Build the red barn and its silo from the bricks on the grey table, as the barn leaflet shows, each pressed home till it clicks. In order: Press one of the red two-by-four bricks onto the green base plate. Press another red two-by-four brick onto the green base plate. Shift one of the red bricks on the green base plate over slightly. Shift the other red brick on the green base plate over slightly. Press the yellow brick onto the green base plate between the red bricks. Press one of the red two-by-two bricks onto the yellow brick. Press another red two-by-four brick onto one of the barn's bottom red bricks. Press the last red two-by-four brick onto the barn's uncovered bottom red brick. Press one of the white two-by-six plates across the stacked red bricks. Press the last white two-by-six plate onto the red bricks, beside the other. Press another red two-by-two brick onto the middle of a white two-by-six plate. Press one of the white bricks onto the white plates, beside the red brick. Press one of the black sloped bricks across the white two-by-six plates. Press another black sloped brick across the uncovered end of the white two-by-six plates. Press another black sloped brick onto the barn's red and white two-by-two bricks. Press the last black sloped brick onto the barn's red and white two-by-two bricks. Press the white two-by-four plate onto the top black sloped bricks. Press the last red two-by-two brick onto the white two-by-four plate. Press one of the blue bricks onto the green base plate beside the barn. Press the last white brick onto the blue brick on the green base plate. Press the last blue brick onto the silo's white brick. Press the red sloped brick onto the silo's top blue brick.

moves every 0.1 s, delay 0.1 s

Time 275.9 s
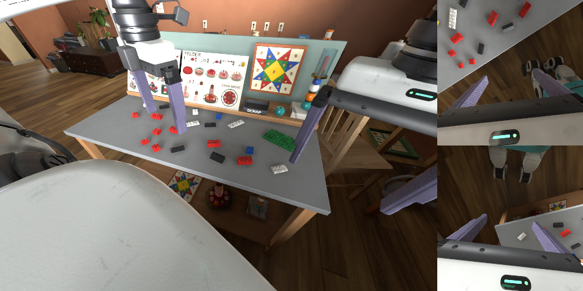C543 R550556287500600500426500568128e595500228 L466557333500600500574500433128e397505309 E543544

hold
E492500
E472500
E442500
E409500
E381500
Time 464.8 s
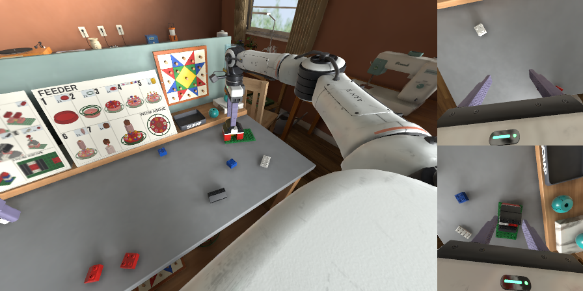C543 R515603401500600500485500599077e557532339 L371591277500600500586500551106e380531203 E463544

R497500500
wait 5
R500501500
hold
hold
hold
R500504500
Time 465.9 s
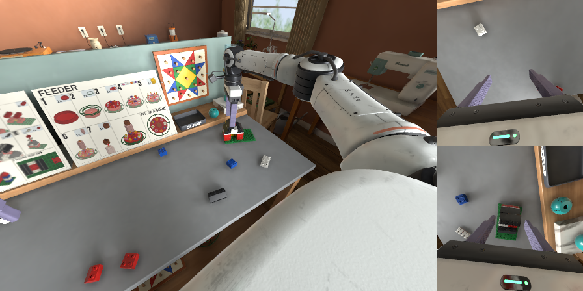C543 R514603401500600500485500599082e556532339 L371591277500600500586500551106e380531203 E463544

R500508500
R500511500
R500512500
R500511500
R500507500
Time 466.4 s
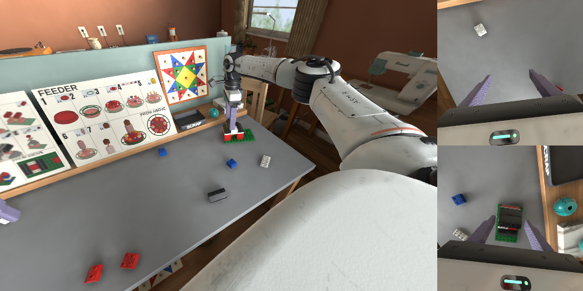C543 R514608401500600500485500599082e556534340 L371591277500600500586500551106e380531203 E463544

R500504500
R500502500
hold
R500500500500500500460
R500500500500500500460
R500500500500500500460
hold
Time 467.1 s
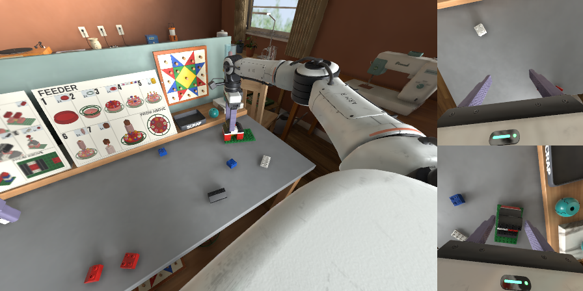C543 R514610401500600500485500599082e556535340 L371591277500600500586500551106e380531203 E463544

R500500500500500500460
R500500500500500500490
R500500500500500500490
R500499500500500500490
R500497500
R501497498
R502499497
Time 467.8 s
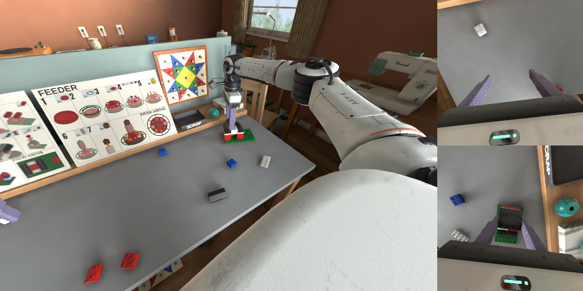C544 R514609401500600500485500599063e556535340 L371591277500600500586500551106e380531203 E463544

hold
hold
R499501500
hold
hold
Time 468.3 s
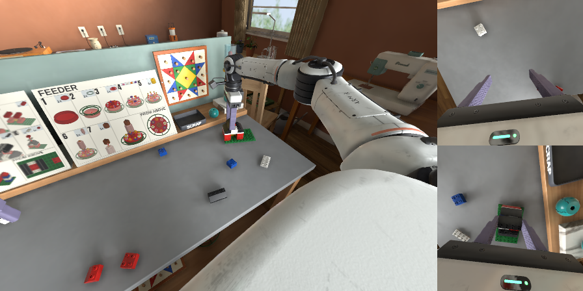C543 R514609401500600500485500599063e557535339 L371591277500600500586500551106e380531203 E463544

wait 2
R501501500
R501501500501500500500
hold
R500500501
hold
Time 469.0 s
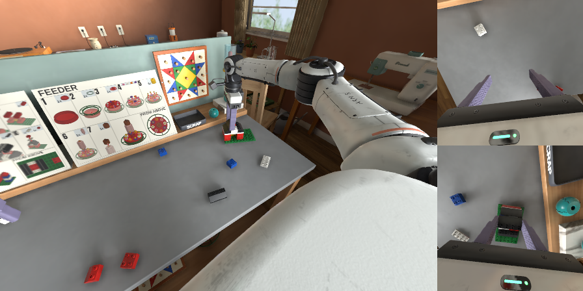C543 R515609401500600501485499599063e558535339 L371591277500600500586500551106e380531203 E463544

hold
R500501500
R500503500
R499506500
R500511500
R500516500
R500520500
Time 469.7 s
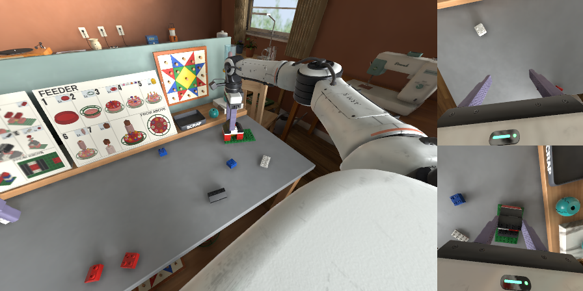C543 R514610401499600500485500599063e558535340 L371591277500600500586500551106e380531203 E463544

R500520500
hold
hold
R500508499
R500501499499500499511
R500500499
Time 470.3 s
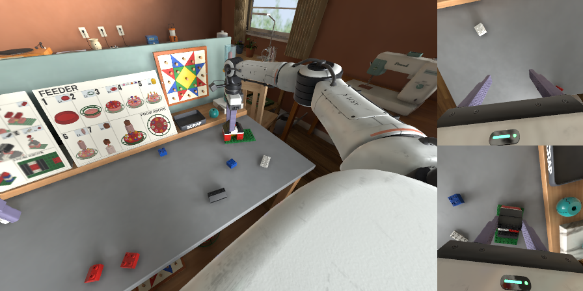C543 R514611401499600501485499599063e558536340 L371591277500600500586500551106e380531203 E463544

hold
hold
R500497500
R500483499
R499470494500502500500
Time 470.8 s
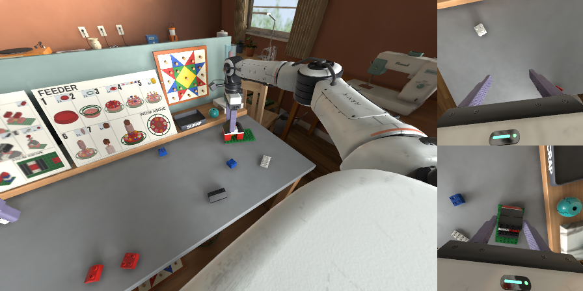C544 R514610400500600500485500599074e558535339 L371591277500600500586500551106e380531202 E463544

R496477476500511500500
R493493458500520500500 L500500500
R491502448500525500508
R490505442499527500500e529495492
R489508439499529500500
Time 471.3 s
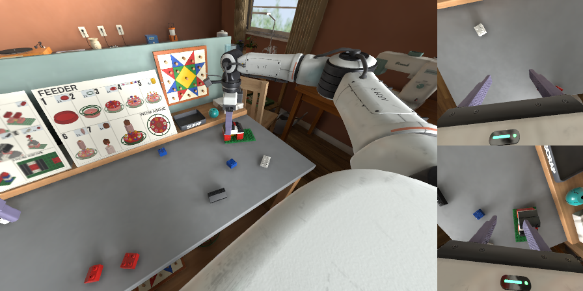C544 R511603382500600501515499599074e570531337 L371591277500600500586500551106e380531203 E463544

R489510438499530501500
R490512438499529501500
R490513438498529500500
R489514438498529500500
R489516438499529500500
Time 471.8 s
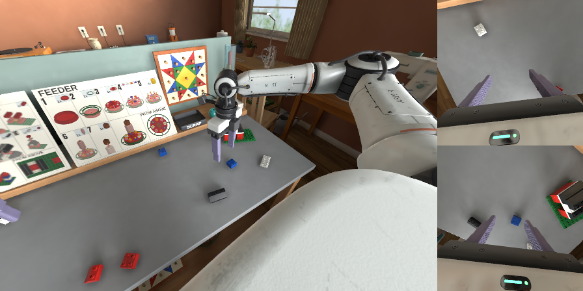C543 R506608349500600501565499576082e579531335 L371591277500600500586500551106e380531203 E463544

R490517440499528500500e490501504
R491517446499526501500e485500504
R491517455499522501500
R494516469499515500500
R497513481499509500500
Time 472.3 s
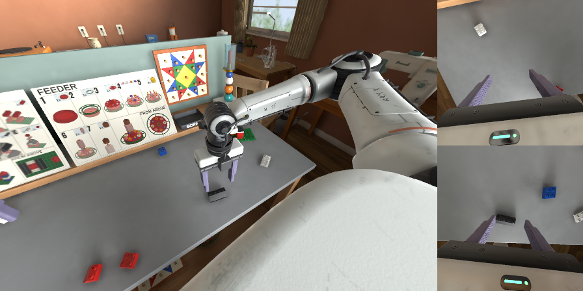C544 R501616320500600501592499540082e573531337 L371590277500600500586500551106e380530203 E463544

R499507491
hold
hold
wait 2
R499500501500501500500
hold
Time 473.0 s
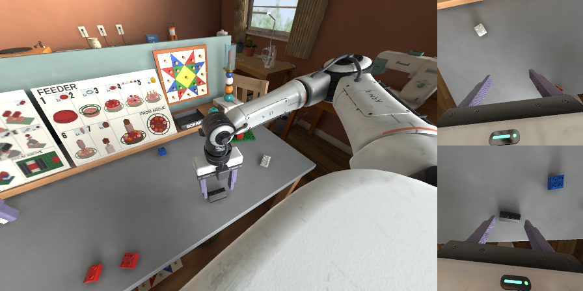C543 R500619317500600500594500535082e570532337 L371590277500600500586500551106e380530203 E463544

hold
R500507501500499500500
R499513501
R499516500
R500515499
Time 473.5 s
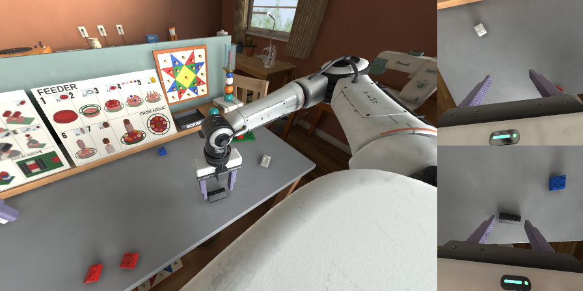C543 R500622318500600500594500535082e569533338 L371590277500600500586500551106e380530203 E463544

R500511500
R500507501500500500460
R500503500500500500460
R500501500500500500460
R500500500500500500460
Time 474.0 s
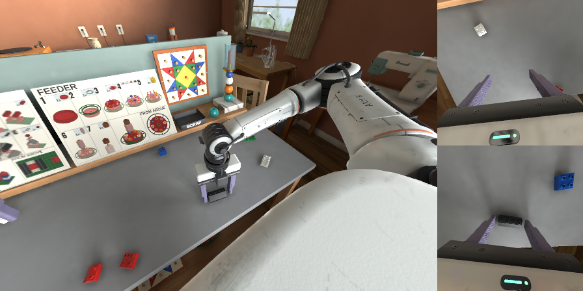C544 R500627318500600500594500535079e568536338 L371590277500600500586500551106e380530203 E463544

R500500500500500500490
R500500500500500500490
R500497500500500500490
R500480501500499500500
R502464507500497500500
R508464530500486500500
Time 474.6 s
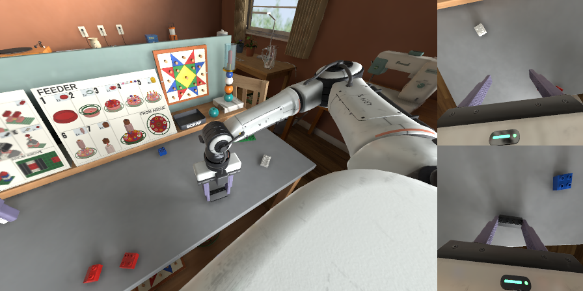C544 R500623318500600500593500536063e569535338 L371590277500600500586500551106e380530203 E463544

R514472553500475500500
R517479563500471500500e525493491
R518482563500471499500e515494494
R517483562501471499500e509495496
R516484561501471500500
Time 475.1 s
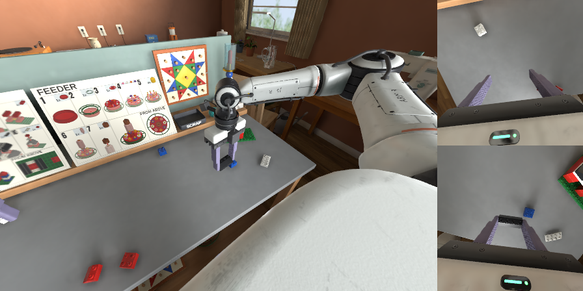C544 R507608344500600499571501570063e580530334 L371590277500600500586500551106e380530203 E463544

R517486562501471500500
R517488562501471500500
R517490562501471499500
R516491562502471499500
R515493558502472500500
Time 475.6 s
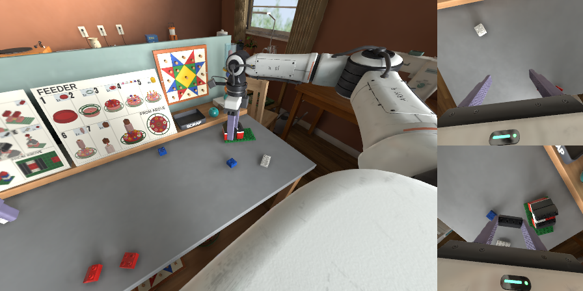C543 R516601377500600499526502597063e577529335 L371590277500600500586500551106e380530203 E463544

R513497552502475500500
R510502539502481499500
R506506525501487499500
R502507513
R500507504501498499500
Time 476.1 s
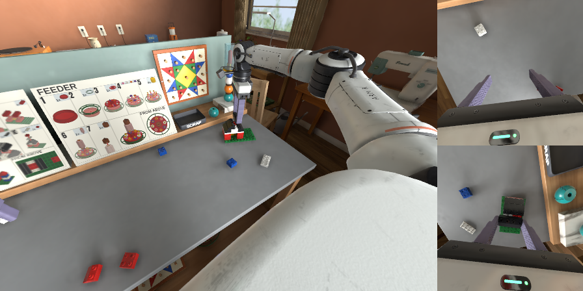C544 R522599401500600499486501599063e564531338 L371590277500600500586500551106e380530203 E463544

R500504501
R500502500
hold
hold
hold
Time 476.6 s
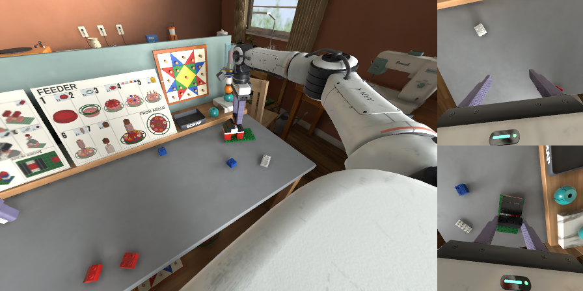C543 R522601402500600500485500599063e563531339 L371590277500600500586500551106e380530203 E463544

hold
hold
R500501499
hold
R500500500
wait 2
R500501500
R501503500
R501508500
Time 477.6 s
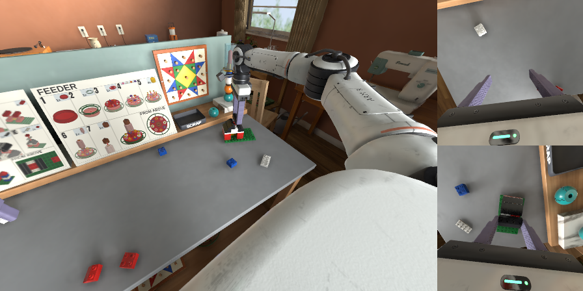C543 R522602402500600500485500599063e563532339 L371590277500600500586500551106e380530203 E463544

R500511500
R499511500
R498509500
R499506500
R500504500
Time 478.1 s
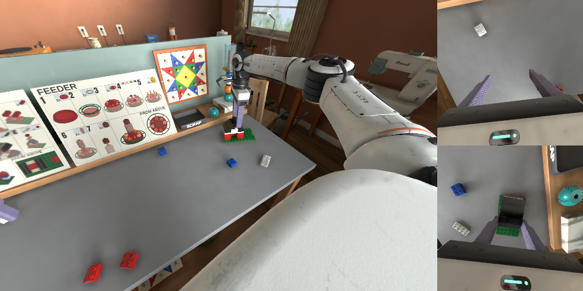C543 R522607402500600500485500599063e563534339 L371590277500600500586500551106e380530203 E463544

R500504500
R500505500
R500506500
R500510500
R500514500
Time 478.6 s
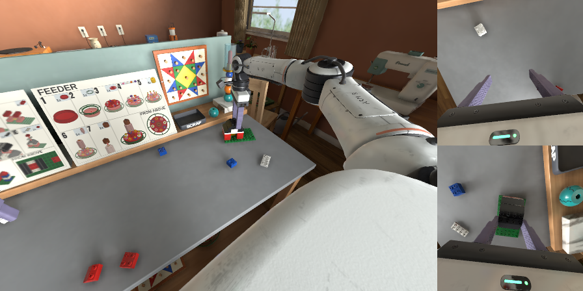C543 R522608402500600500485500599063e562535339 L371590277500600500586500551106e380530203 E463544

R500518500
R500519500
hold
hold
R500508500
R500501500499500500511
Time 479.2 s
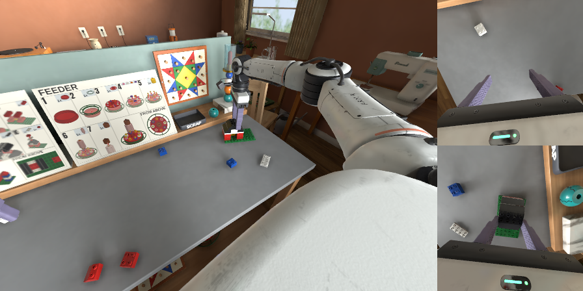C543 R522609403500600501485499599063e562535340 L371590277500600500586500551106e380531204 E463544

R500499500
hold
hold
hold
hold
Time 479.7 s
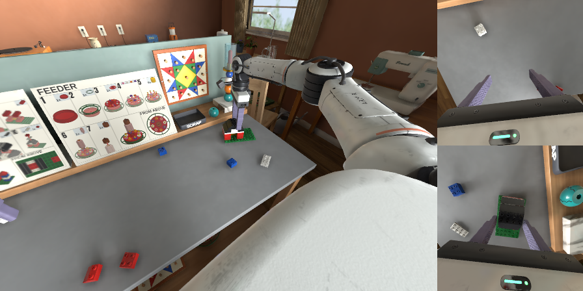C543 R522609402500600500485500599074e562535339 L371590277500600500586500551106e380530203 E463544

R500498499
R501484498500501500500
R504473495500502500500e510485497
R514481481500508500500e532487492
R525497466500514500500e552496486
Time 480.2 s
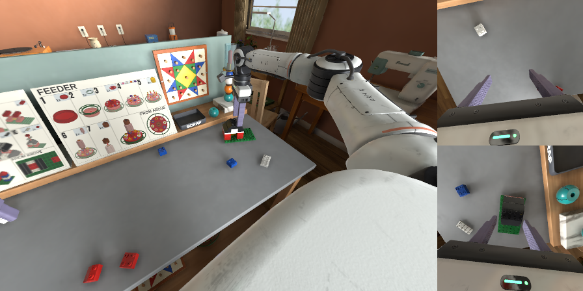C544 R523602400500600500488500599074e565532338 L371590277500600500586500551106e380530203 E463544

R531507458500517500508e558501480
R533511454500518500500
R534516452499519500500
R534519453499519500500
R532522455499518500500
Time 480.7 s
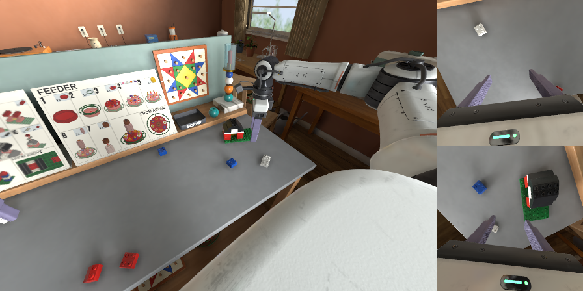C543 R540607376500600501520499598082e594533327 L371590277500600500586500551106e380530203 E463544

R529523460499516500500
R523522468499513500500
R515519479499509500500
R508514488499505500500
R503507495
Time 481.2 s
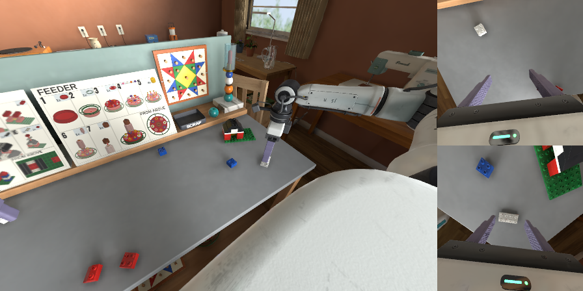C543 R552618360500600501543499590082e610539313 L371590277500600500586500551106e380530203 E463544

hold
R500500500
hold
R500503500
R499509500
R498514499500499500500
R498517499
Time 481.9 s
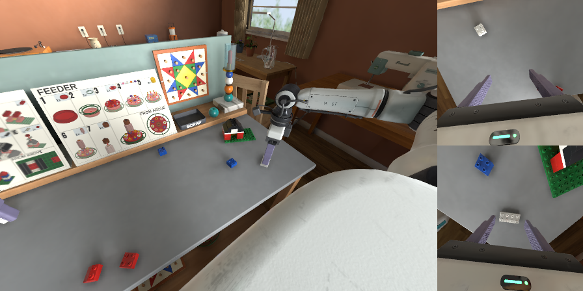C543 R553620359500600500544500590082e611539313 L371590277500600500586500551106e380530203 E463544

R499515500
R500511501
R500506501
R500503500
R500501500500500500460
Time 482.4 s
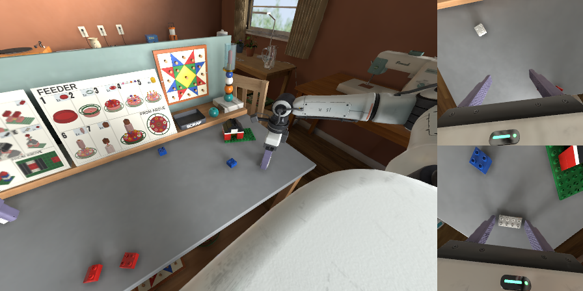C544 R552627359500600500543500590082e609539314 L371590277500600500586500551106e380530203 E463544

R500501500500500500460
R500500500500500500460
hold
R500500499500500500490
R500500499500500500490
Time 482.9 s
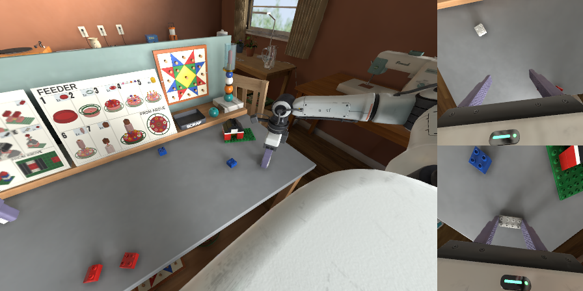C543 R552627359500600500543499590063e609539314 L371590277500600500586500551106e380530203 E463544

R500493500500500500490
R499474502
R493461510500496500500
R479460526499489500500
R467467540499484500500e463486534
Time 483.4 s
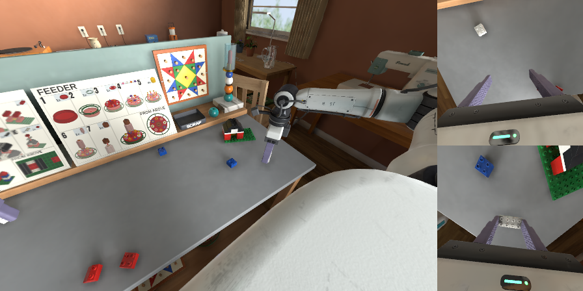C543 R551618360500600501541499591063e610538314 L371590277500600500586500551106e380530203 E463544

R463472546500482499500e455481536
R463475547501481500500e453485532
R463478547501481500500e449488528
R464483546501481500500
R466487544502483500500
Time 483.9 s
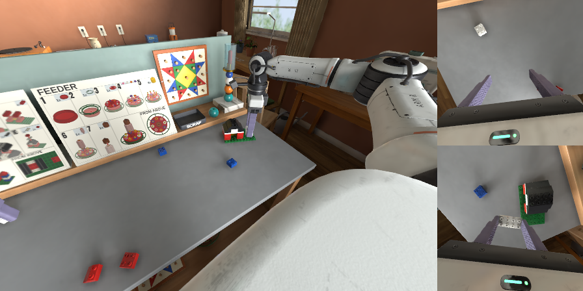C543 R532602384500600499508501600063e585531332 L371590277500600500586500551106e380530203 E463544

R471495537502486500500
R480504526501490500500
R489509516501494500500
R496508508501497500500
R500506502
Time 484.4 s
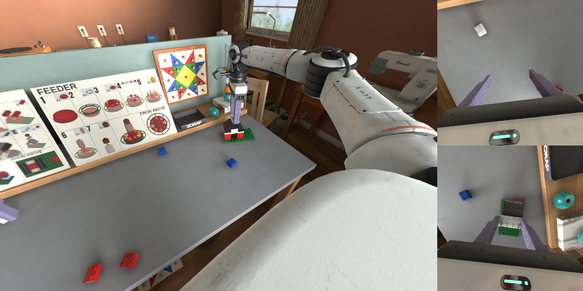C544 R518600400500600499485501599063e561530339 L371590277500600500586500551106e380530203 E463544

R501504500
hold
hold
hold
R500502501
R500503501500501500500
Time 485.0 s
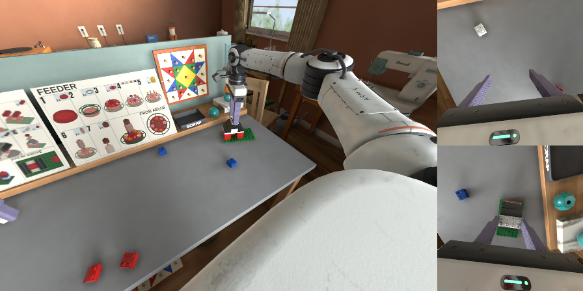C543 R518602401500600500484500599063e561531339 L371590277500600500586500551106e380530203 E463544

R499503501
R500503500
R500504500
R500505500
R500506500
